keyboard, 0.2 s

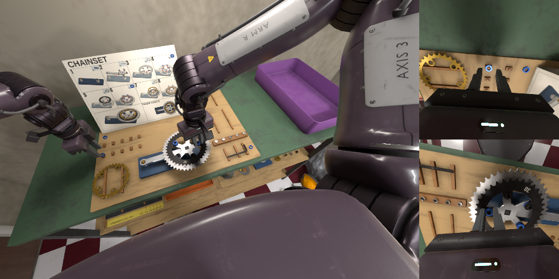R -44 449 297, 0 100 0, -84 0 -55, 16. L -446 484 276, 0 100 0, -33 0 94, 30. Base. Camera 1388, 0 83 56, 100 0 0

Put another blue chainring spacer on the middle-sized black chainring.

R> z10 L> d1 f10
